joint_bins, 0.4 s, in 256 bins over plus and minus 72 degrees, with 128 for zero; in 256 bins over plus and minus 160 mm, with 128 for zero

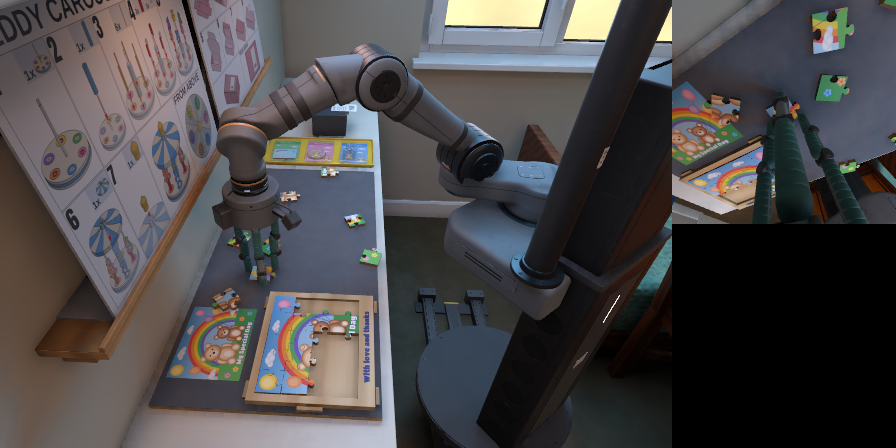R joints -42 -32 44 72 -21 76 -13, 298 537 28, 0 0 -100, 91 -41 0, 46. Torso joints 581. Base. Camera -301 779 633, 64 -46 -61, -58 -82 1

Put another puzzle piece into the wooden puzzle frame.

127 130 126 126 126 134 126 72 128 128 128 128
